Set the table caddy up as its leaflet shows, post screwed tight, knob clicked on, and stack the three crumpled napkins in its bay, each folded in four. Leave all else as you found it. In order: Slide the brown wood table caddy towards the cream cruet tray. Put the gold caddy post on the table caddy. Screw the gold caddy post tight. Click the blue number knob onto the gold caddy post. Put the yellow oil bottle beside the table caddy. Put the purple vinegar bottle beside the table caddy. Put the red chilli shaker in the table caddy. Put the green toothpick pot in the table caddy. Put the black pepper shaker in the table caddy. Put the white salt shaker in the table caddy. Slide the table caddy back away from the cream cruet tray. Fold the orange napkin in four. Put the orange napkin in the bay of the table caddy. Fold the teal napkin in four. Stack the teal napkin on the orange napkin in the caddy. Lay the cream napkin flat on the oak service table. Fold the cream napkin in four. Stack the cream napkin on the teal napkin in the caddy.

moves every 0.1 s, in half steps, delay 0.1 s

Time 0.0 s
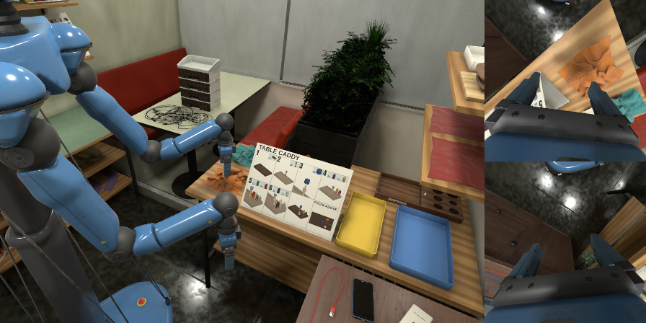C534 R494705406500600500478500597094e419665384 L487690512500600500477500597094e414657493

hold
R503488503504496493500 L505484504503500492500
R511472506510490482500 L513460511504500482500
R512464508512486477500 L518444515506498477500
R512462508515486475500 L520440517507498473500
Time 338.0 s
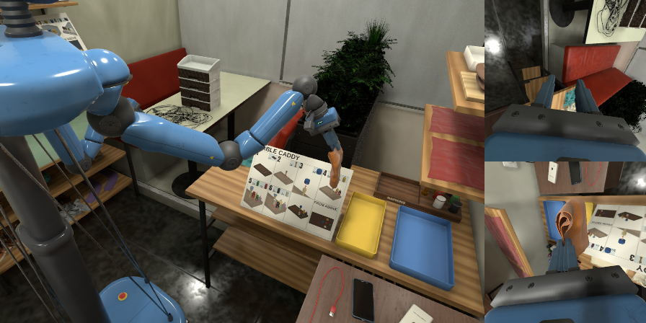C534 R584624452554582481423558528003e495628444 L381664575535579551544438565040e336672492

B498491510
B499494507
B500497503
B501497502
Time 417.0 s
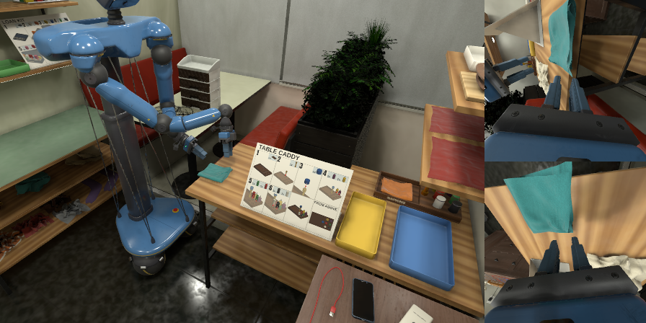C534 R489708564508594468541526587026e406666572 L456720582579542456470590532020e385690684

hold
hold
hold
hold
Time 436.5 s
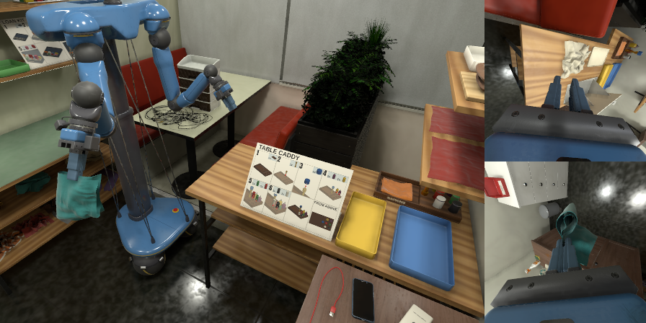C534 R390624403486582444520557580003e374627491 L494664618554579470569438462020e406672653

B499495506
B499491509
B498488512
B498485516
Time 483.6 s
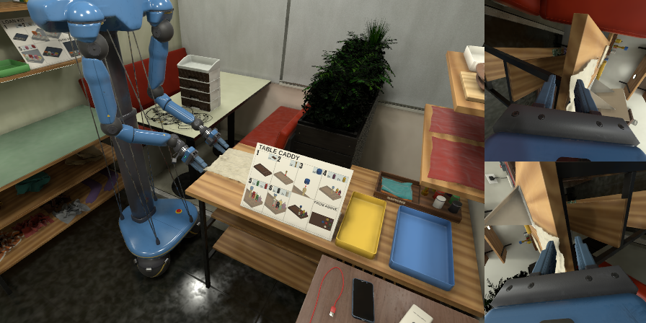C534 R458730564576550458456587524038e349663559 L485730615576550459544413476038e377660665

R508500494 L508500494
hold
hold
hold
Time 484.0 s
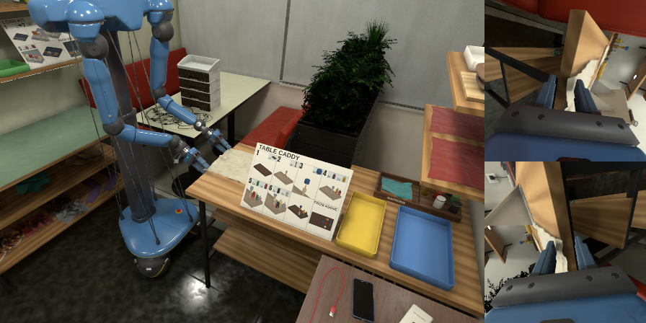C534 R459730564576550458456587524038e350663559 L486730614576550459544414476038e378660664

hold
hold
R499500502
hold
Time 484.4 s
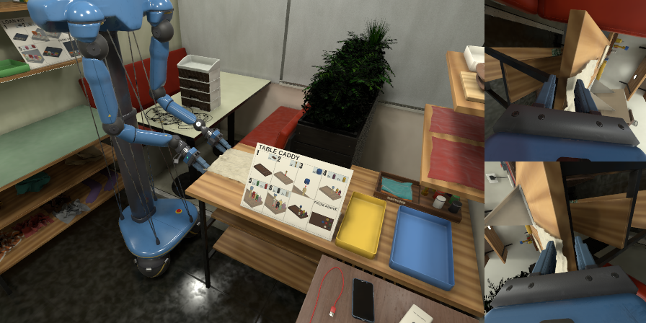C534 R459730564576550458456587524038e350663559 L486730614576550459544414476038e378660664

hold
R501496498500500500482 L503494499500500500482
R503492497500500500462 L508490496500500500462
R505492497 L508490496
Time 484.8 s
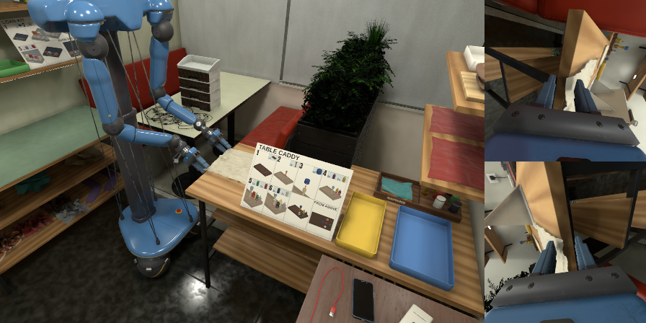C534 R459729564576550458456587524038e350663559 L487729614576550459544414476038e378660664

R505494497 L506492496
L503494497
R500496500
hold
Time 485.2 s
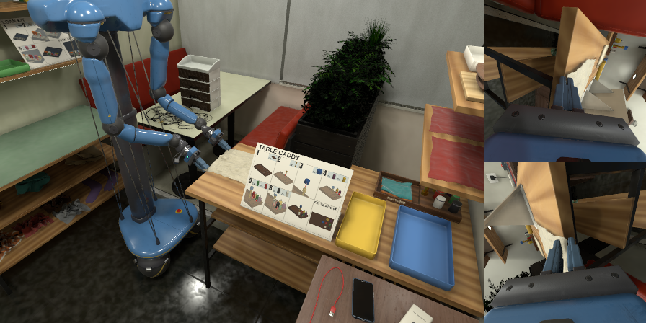C534 R459728563576550458456587524007e350663559 L488728613576550459544414476002e378660664

hold
hold
hold
R506464496 L503462497
R510426491 L506424494
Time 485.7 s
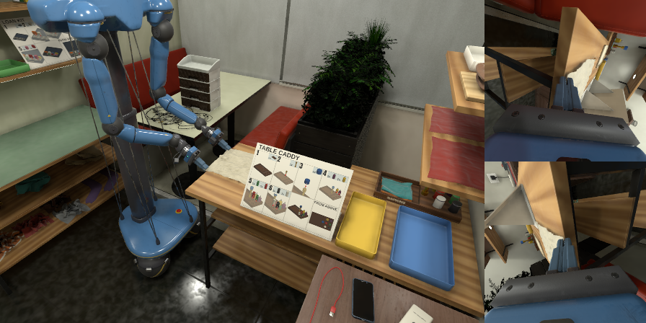C534 R459728563576550458457587524002e349663559 L488728613576550459544414476002e378660664

R507412485502500501500 L505412491
R504412480 L503416486
R504414476499500502500 L503416478500500500500
R503416472 L503418473501500503500
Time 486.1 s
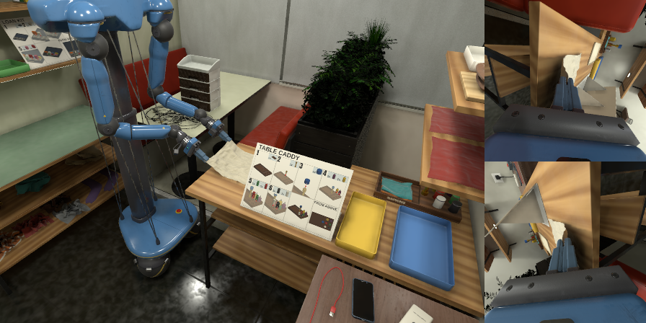C534 R461708560576551459456586525002e343663557 L489708611576551459544414476002e374659667

R502418469501500503500 L502420469
R501420465 L503422467501500503500
R498420461 L501422465
R494420460500502500500 L498422463
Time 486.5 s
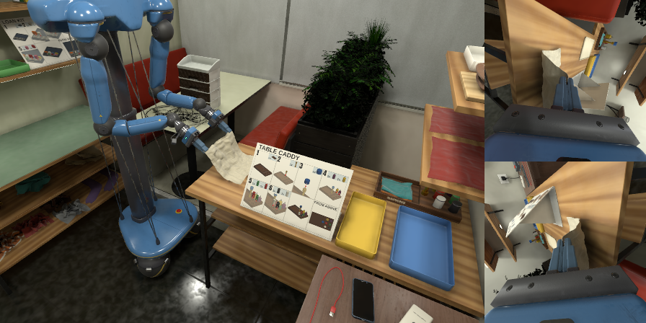C534 R461690553575552460454585525002e340662557 L490690604575553460546415475002e378660669

R486424459 L490424461
R478428459 L480426459
R469430456 L470430456498502499500
R463434452498500499500 L465436454
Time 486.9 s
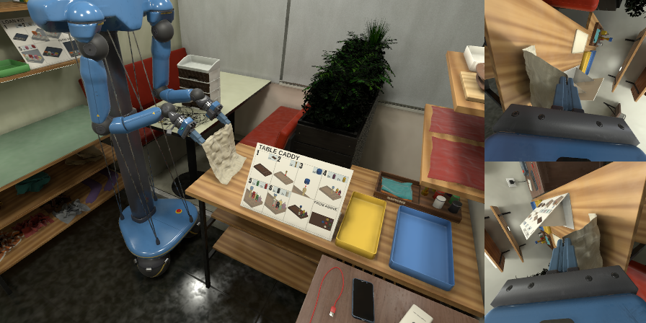C534 R459675545575553459454585526002e338662558 L487675596575552460546415475002e382660669

R459442446 L460442451
R456450443499500497500 L457448445499500497500
R453458438 L457456441
R453464433499502497500 L456464437
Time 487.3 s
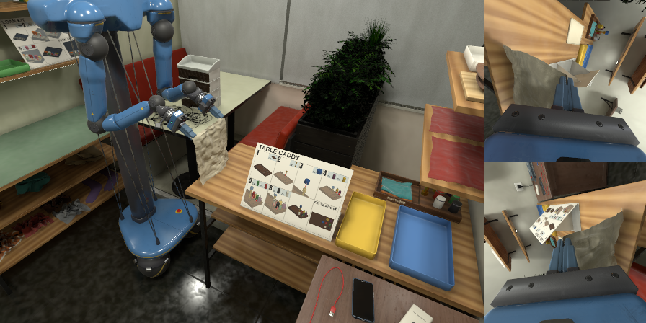C534 R450662533575552459454586525002e331661561 L479662586575551459545414475002e389662669

R452472431 L453472433498500499500
R455480434499500497500 L454480436
R474488459 L473488461
R491496489498502499500 L491496489501502498500
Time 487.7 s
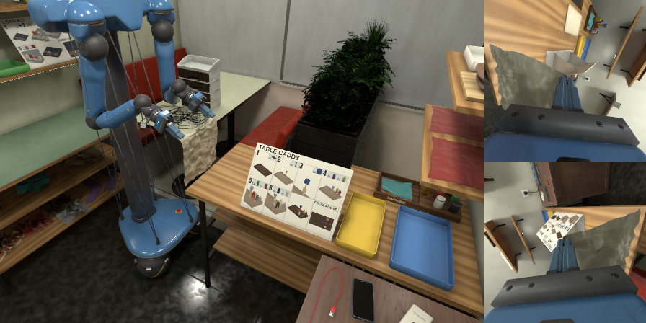C534 R439656518576550459456586524002e327660569 L469656571576550459544414476002e397663661

hold
R501500503
hold
hold
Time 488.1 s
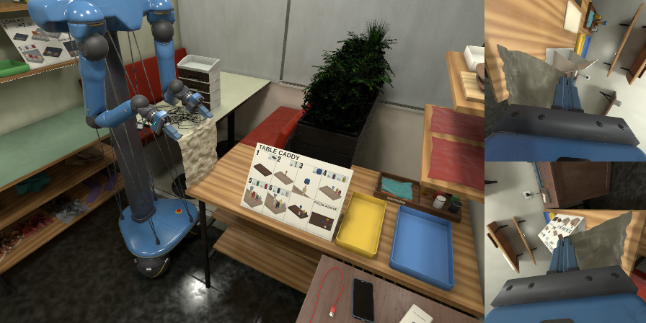C534 R438655517576550458456587524002e327659570 L468655570576550458543413476002e397663660

L501500498
R499500497
L501500498
hold
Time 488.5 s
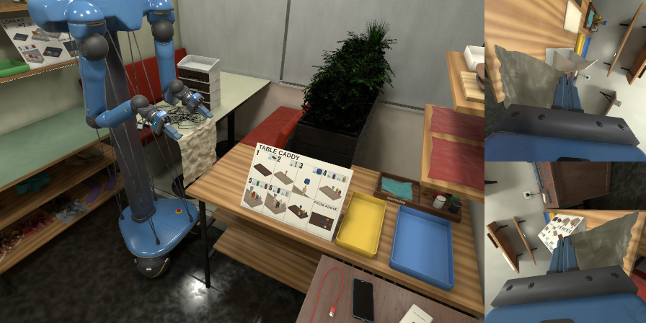C534 R438655516576550458456587524002e327659570 L468655570576550458543413476002e397663660

hold
hold
hold
hold
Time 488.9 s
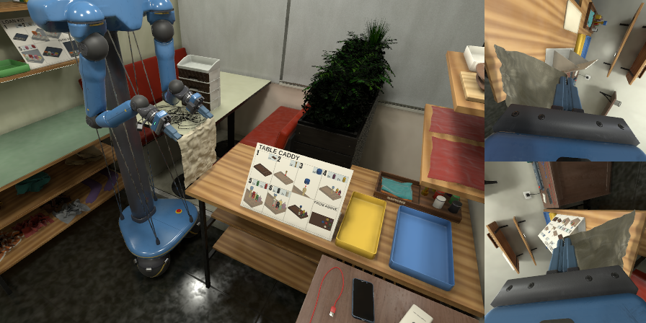C534 R438655517576550458456587524002e327659570 L468655570576550458543413476002e398663660

hold
hold
hold
hold
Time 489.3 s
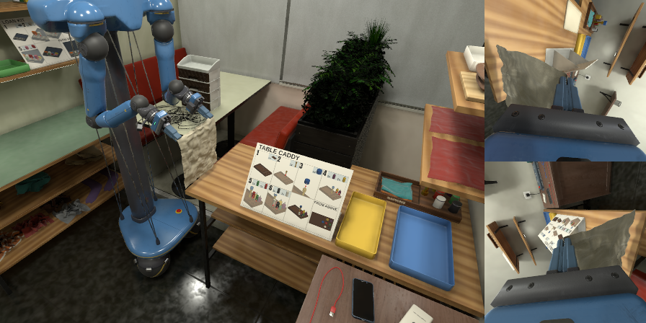C534 R438655516576550458456587524002e327659570 L468655570576550458543413476002e398663660

hold
hold
hold
hold
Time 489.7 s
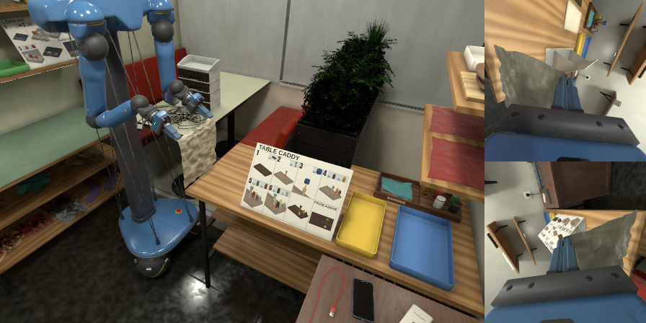C534 R438655517576550458456587524002e327659570 L468655570576550458543413476002e398663660

hold
hold
hold
hold
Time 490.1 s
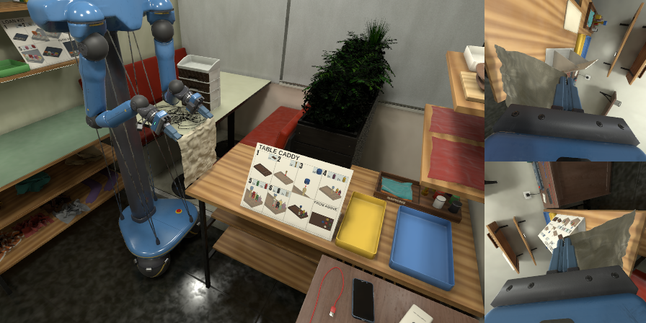C534 R438655517576550458456587524002e327659570 L468655570576550458543413476002e398663660

hold
hold
R477510511501500503500 L477510513501500503500
R454524525504500508500 L455522527504500508500
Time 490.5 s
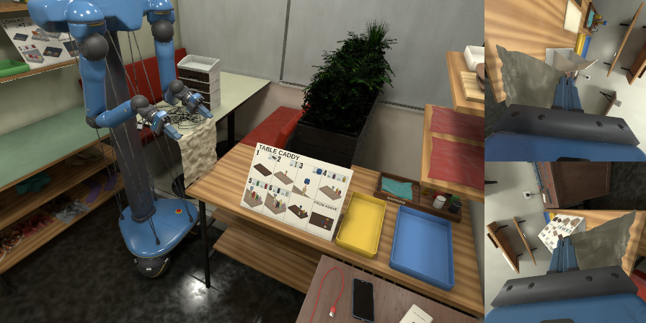C534 R438656517576550458456587524002e327659570 L467656570576550459544413476002e398663660

R448536529508500513500 L448534529506500513500
R454546525510500520500 L456546525510500520500
R471554516514500526500 L471554516514500526500
R489558507518500529500 L488556504518500529500
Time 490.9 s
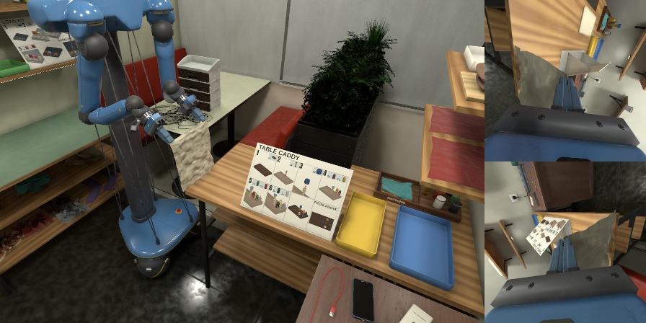C534 R426666523567564463444577531002e318656573 L456666576568564463556423470002e396662667

R503552499519500532500 L503552499519500532500
R509544492517500531500 L510544495516500533500
R524532485517500531500 L523532487517500531500
R539520479516500529500 L537522479516500529500
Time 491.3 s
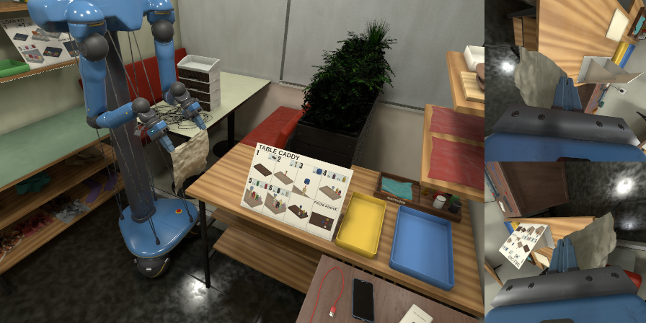C534 R428675522553580471430560539002e327660570 L458675575552580471570440462002e397663660

R546516475513500525500 L547516474513500523500
R550516470510500520500 L552514471511500518500
R553516469509500516500 L554516472508500513500
R552516471507500511500 L552516471507500511500
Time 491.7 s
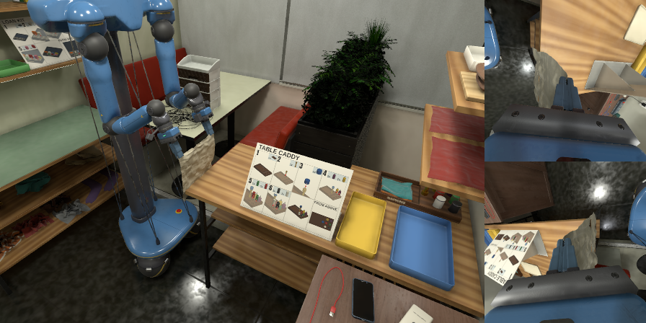C534 R438679516538590479421543543002e350663560 L468679569538590479579457457002e407662644

R551518473506500508500 L550518470506500508500
R549522474504500506500 L549522472502500507500
R549528474501500504500 L549528474501500504500
R547534474501500503500 L546534475501500503500
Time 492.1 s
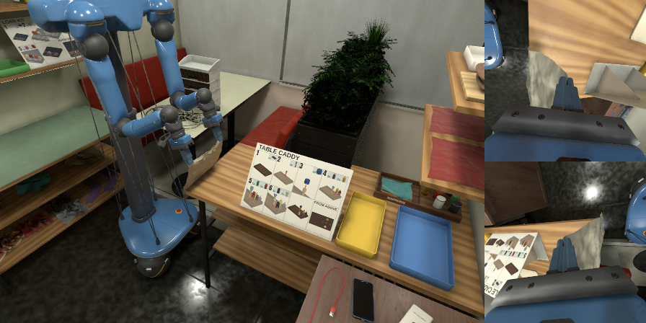C534 R450684510532593483418536545002e364662553 L480684563532593482582463455002e415659634

R544536475501500503500 L544538475
R544538475 L544538475501500503500
R544542477500500500500 L542540476
R542544476 L541542478
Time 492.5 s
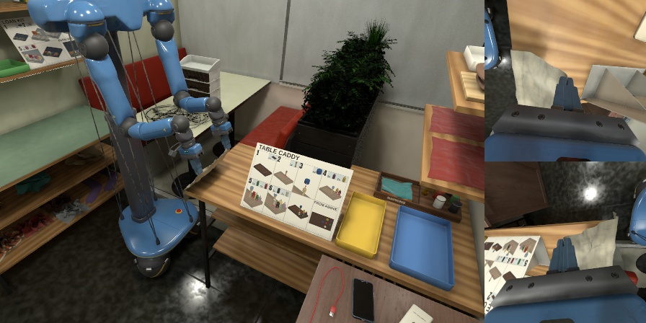C534 R462694504530594483418534545002e375659548 L491694557530594484582466455002e423655627

R537544477500500500500 L539546479
R536546481 L537546479
R539546479 L537546479
R539544477 L539544479
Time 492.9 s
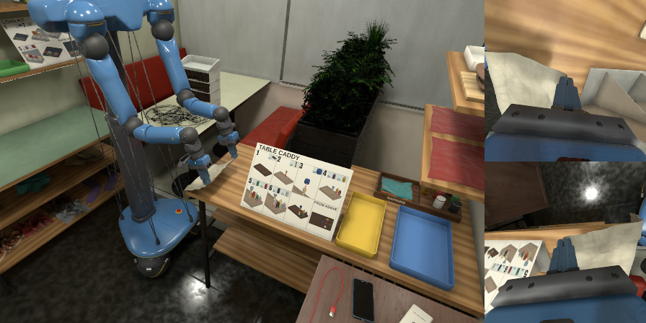C534 R470705499530594484418534545002e382656544 L500705552530594484582466455002e429651622

R542540476 L542542476
R544538475 L545538473
R547534474 L549534472
R544528475 L546528475
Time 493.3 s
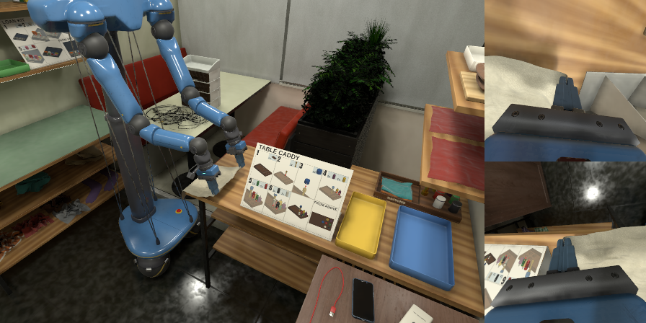C534 R479713494530594484418534545002e389652540 L509713547530594483582466455002e436645616

R528514486 L528514486
R508504496 L508504496
hold
hold
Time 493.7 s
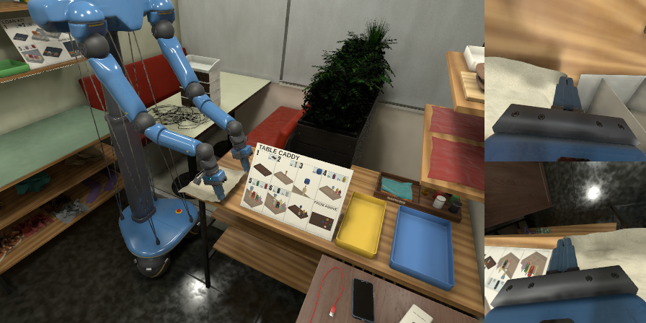C534 R484716491530594483418534545002e396647536 L514716544530594483582465455002e443637610

hold
hold
hold
hold
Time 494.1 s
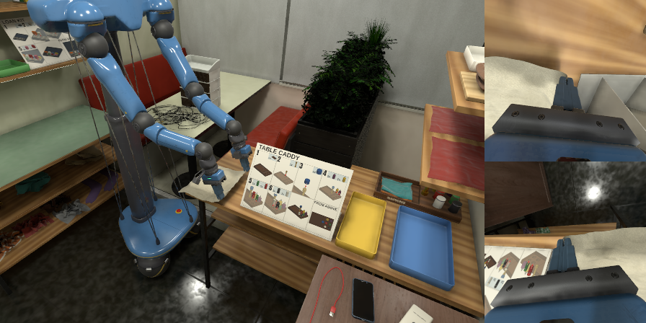C534 R484716491530594483418535545002e396647537 L514716545530594483582465455002e443637610

hold
hold
R504498499 L503498499
R510500495 L508500494
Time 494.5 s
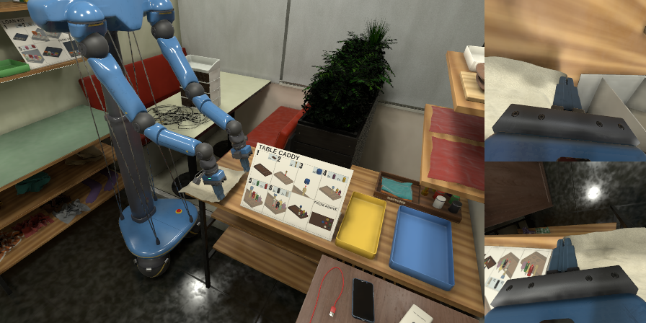C534 R484716491530594483418534545002e396647537 L514716544530594483582466455002e443637610

R513502492 L513502494
R511502493 L513502494
R506500496 L508500496
hold
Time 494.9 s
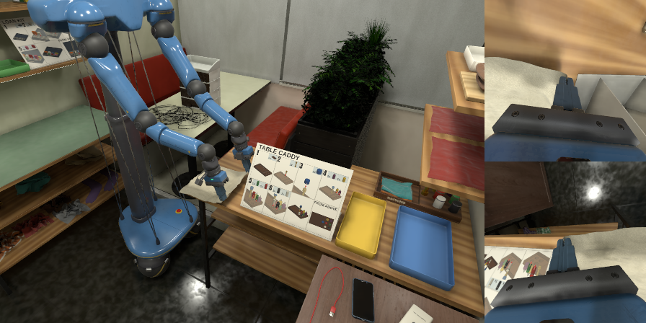C534 R486716490530594483418534545002e399645535 L516716543530594483582466455002e446633607

hold
R499498502
hold
hold
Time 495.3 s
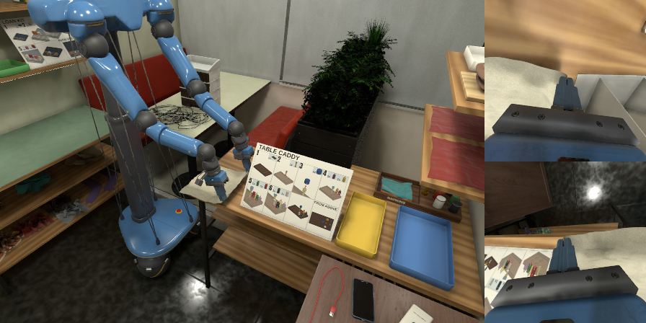C534 R486716490530594483418534545002e399645535 L516716543530594483582465455002e446633607

hold
R485484508 L487486508
R469470517 L471472516
R460466525 L459466522
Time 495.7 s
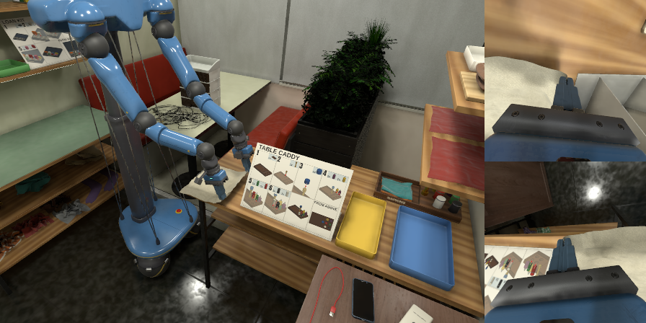C534 R485714491530594483418534545002e397646536 L515714544530594483582466455002e445635609

R458464526 L456462525
R456468525 L453468526
R456474525500500500500 L455474527
R456478525 L455478527501500498500
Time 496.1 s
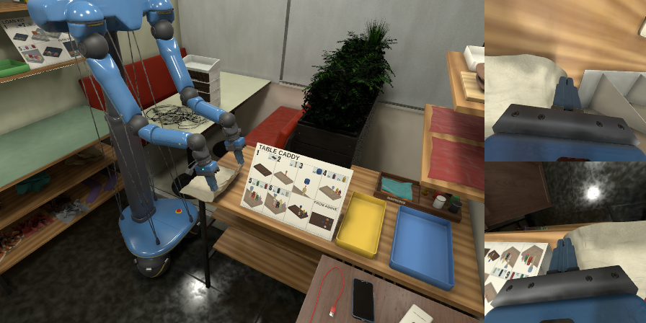C534 R475706496531594483418535545002e387653541 L505707549530594483582465455002e434647617

R453480526499500497500 L455478527499500497500
R452482528 L453482526499500497500
R451486528499500497500 L451486528499500497500
R452494528496500492500 L450494530496500492500
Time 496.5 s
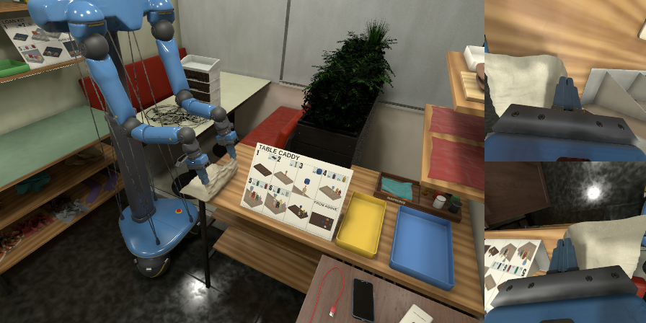C534 R465702502532593482419537545002e376658547 L495702555532593482581463455002e425654626

R454504529492500487500 L452504528492500487500
R455512527491500484500 L458514526491500484500
R458520526491500482500 L458520524491500482500
R461524523489500482500 L458524524489500482500
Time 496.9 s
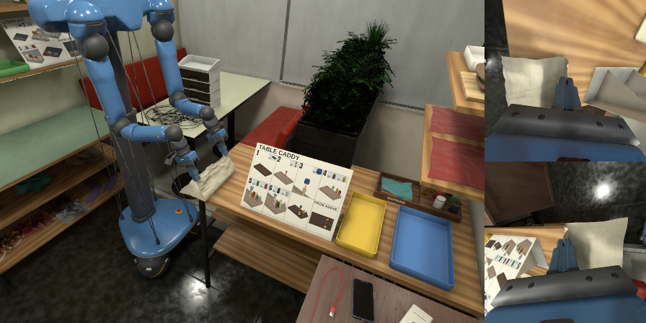C534 R454704508541588477423547542002e361662554 L484704561542588477577452458002e414660637

R461528523489500482500 L461528523489500482500
R463530521488500479500 L463530521488500479500
R466532520487500477500 L466532520487500477500
R466534520487500475500 L466534520487500477500
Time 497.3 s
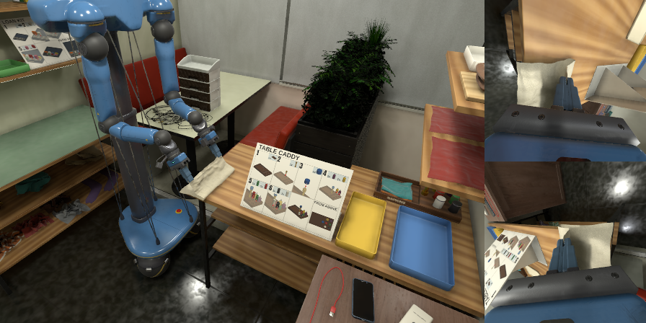C534 R445711513556577469433564537002e340662564 L475711567557577469567436463002e401663653

R468538519487500477500 L468538519487500477500
R471540516487500477500 L473540516487500477500
R474540514486500474500 L474540514487500477500
R479538512487500477500 L477538511488500479500
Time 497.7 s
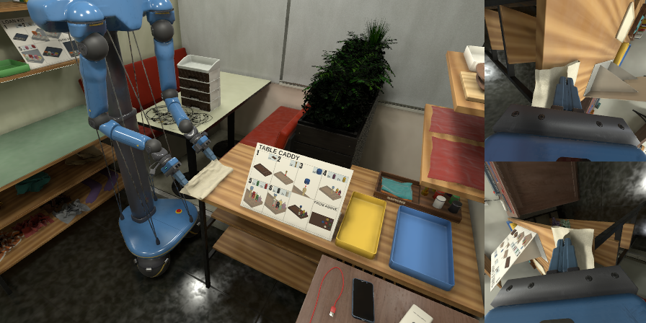C534 R439718517567564463444577531002e330660568 L469718570568564463556423469002e397663661

R484532509489500482500 L482534509489500482500
R485528506491500484500 L487530508491500484500
R490520505494500487500 L489520507493500489500
R496508505
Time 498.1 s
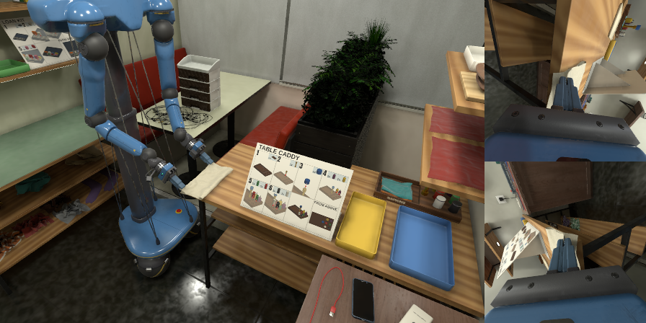C534 R435726519575551458455586524002e325659570 L465726572575551459545414475002e396663665

hold
hold
R501498498500500500514 L500500500501500498514
R498498499 L499498502
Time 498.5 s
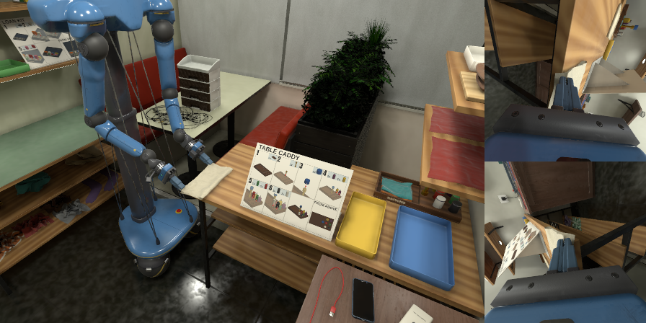C534 R435726519576550458456587524002e325659570 L465726572576550458544414476002e396663665

R496496501 L497496501
R497494501 L497494501
R499492502 L497492501
R497494501 L497494503
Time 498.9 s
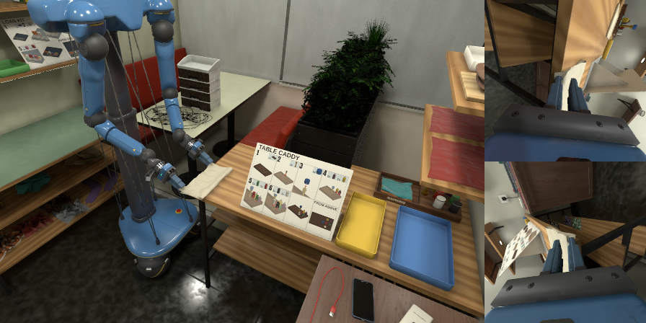C534 R435725519576550458456587524016e324659570 L464725573576550458543413475016e396662666

R492496504 L494496504
R487498506 L487498506
R480496510500500500504 L482496511500500500504
R474494514 L474494514
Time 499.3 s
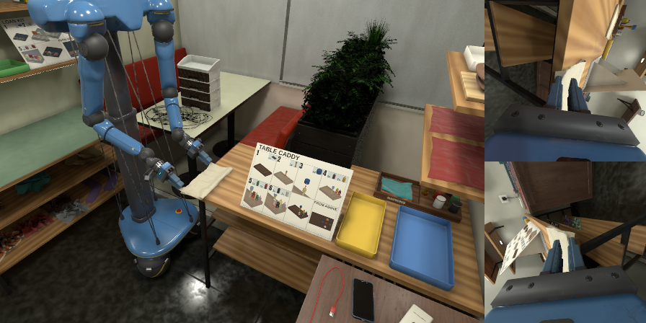C534 R433725520576550458456587524016e323658570 L462724574576550459543413475016e396662667

R469492517500500500514 L469492517498500499514
R468486519 L466486518
R469482517 L469482517
R482488511 L482488509
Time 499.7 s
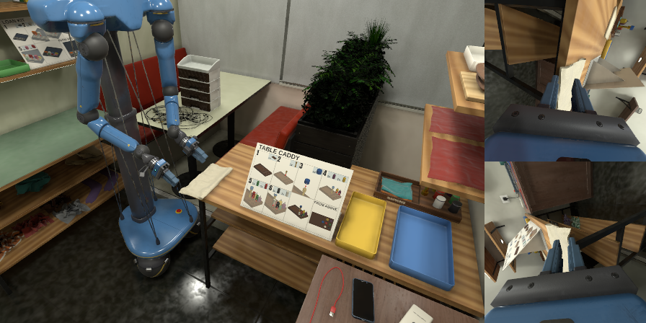C534 R426722524576550458456587524016e316656572 L455722578576549458543413476030e395661673

R495496503
hold
hold
L500500500
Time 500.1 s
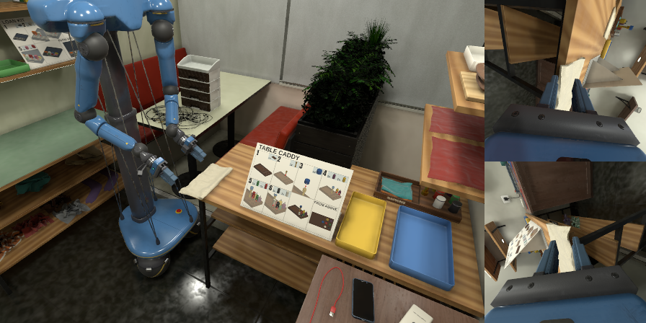C534 R424721525576550458456587524030e313654572 L454721578576549458543413476030e396661675

hold
hold
hold
hold
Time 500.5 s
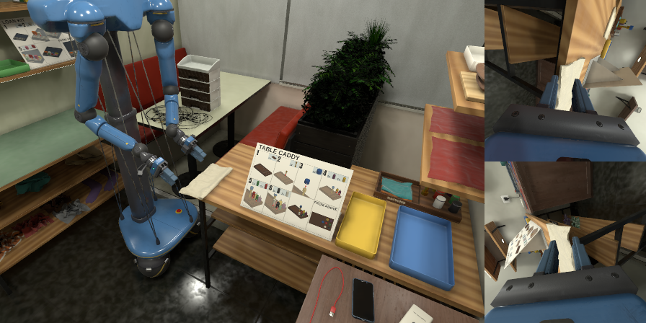C534 R424721525576550458456587524030e313654572 L454721578576549458543413476030e396661675

R499500502
hold
hold
hold
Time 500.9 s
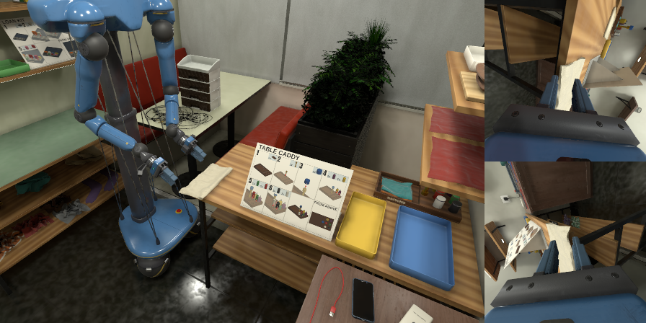C534 R424721525576550458456587524030e313654572 L454721578576549458543413476030e396661675

R503494491506502502500 L501496498499500502503
R507490485513504504500 L500494494
R510488484515504505500 L498494493502500501500
R509490486515504505500 L498494493502500501504
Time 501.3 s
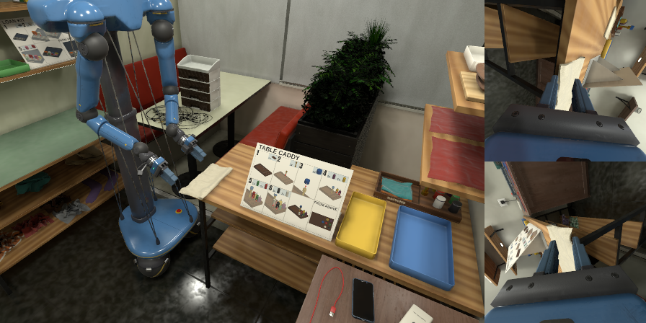C534 R425720523574554460455584531030e314655574 L454720578576550458544413476032e396661675

R513486481521506507500 L499492489
R519482475528508510500 L498488487
R522478472532508511500 L499486485500498500500
R522478474533508509500 L499486485500498500503
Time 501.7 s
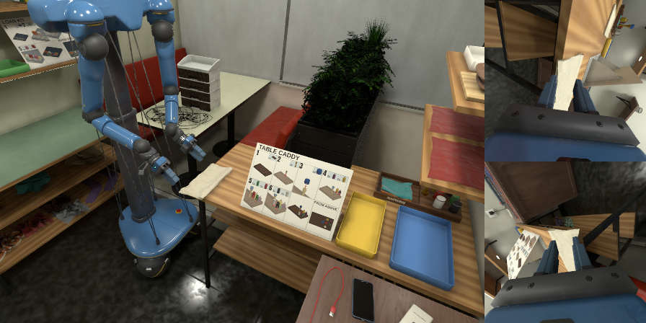C534 R429716518567567469452572550030e323657576 L454718575576550459544414476034e396661673

R523480476533508509500 L499486485
R522482478532508511500 L499488485
R521480482532508511500 L499488485
R520482486534510511500 L499486485500500500504
